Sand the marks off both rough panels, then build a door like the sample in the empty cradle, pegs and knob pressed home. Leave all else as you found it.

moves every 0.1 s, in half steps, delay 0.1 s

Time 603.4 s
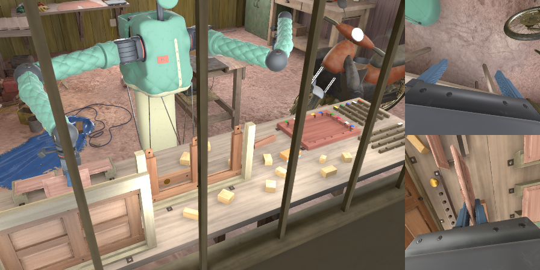C533 R368721504489599495457500590013e299653609 L624696804500600500586500550110e592666688

R589458545
R591460545
R591460545e542482471
R593460546e544476471
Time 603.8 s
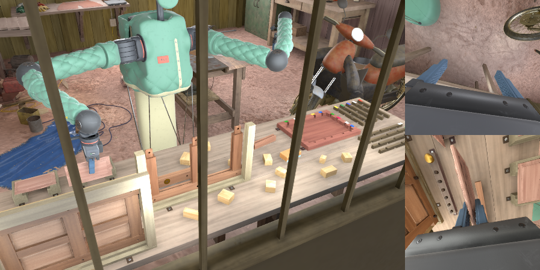C533 R388714513489599495457500590013e303651607 L624696804500600500586500550110e592666687

R591460544e549478469
R591460544e554484466
R594460542e556484466
R594462542e560482466
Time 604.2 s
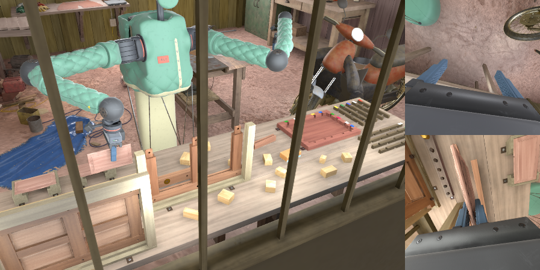C533 R408706522489599495457500590013e310647602 L624697804500600500586500550110e592666687

R594462542e564476467
R594462542e568478466
R594460540e570482466
R596462541e577478466
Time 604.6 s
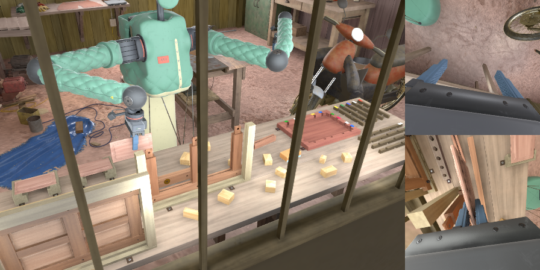C533 R428698531489599495457500590013e321642596 L624696804500600500586500550110e592666687

R596464541e578478469
R595464538e582478470
R594466536e586482471
R596466536e589478474
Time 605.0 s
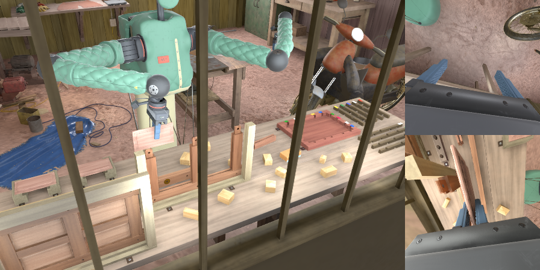C533 R449691539489599495457500590013e335637591 L625697804500600500586500550110e592665688

R594466534e590480477
R595466532e596480478
R597468531e597484481
R598470529e601486484
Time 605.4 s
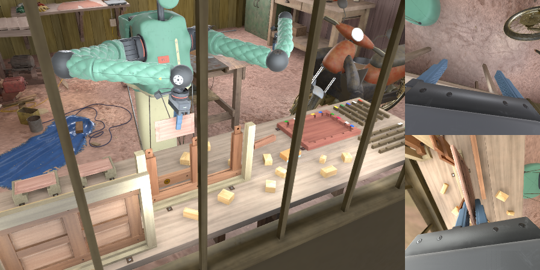C533 R471685546489599495457499590013e353631586 L625697804500600500586500550110e592665688

R598470529e604488487
R600470527e607488490
R600474523e610490493
R591480516e605494498
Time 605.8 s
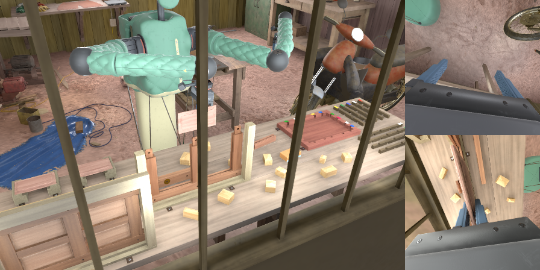C533 R493679551489599495457499590013e373627584 L625697804500600500586500550110e592665688

R582488512e598502500
R560500501e577510500
R538510492e557518498
R515514490e538520497
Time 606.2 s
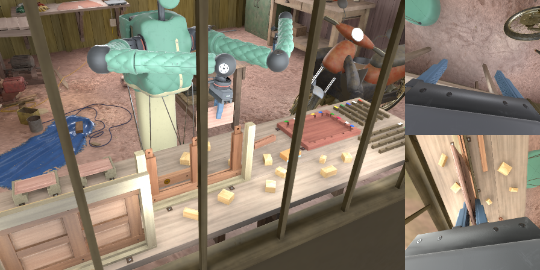C533 R509678553489599495457499590013e390625584 L625697804500600500586500550110e592665688

R504512493e528516498
Re521508500
hold
hold
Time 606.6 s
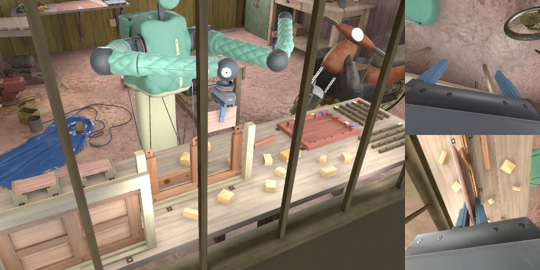C533 R511681551489599495457500590013e393626584 L625697804500600500586500550110e592665688

hold
hold
R496498499
R494498498
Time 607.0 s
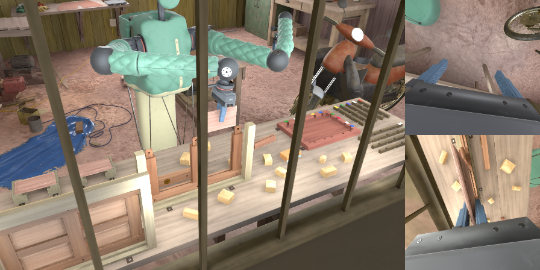C533 R511681551489599495457500590013e393626584 L625697804500600500586500550110e592665688

R492498498
R492498500
hold
hold
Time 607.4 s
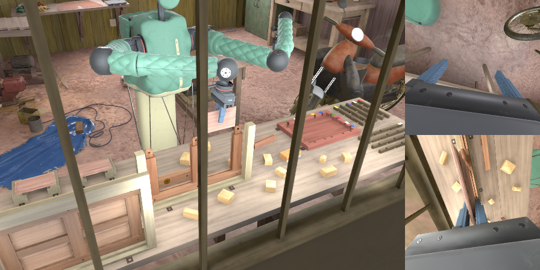C533 R511681551489599495457500590013e392627584 L625697804500600500586500550110e592665688

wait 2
R495498503
R495502503
R495506503
R496506501
R498508501
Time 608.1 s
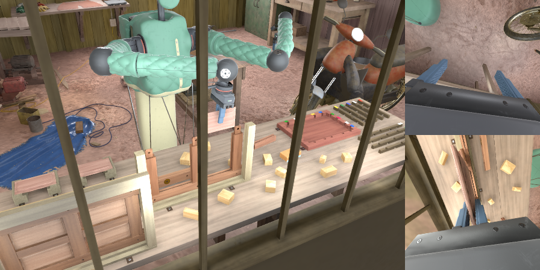C533 R510682551489599495457500590013e392627584 L625697804500600500586500550110e592665688

R498508501
R497510503
R496508501
R496508501
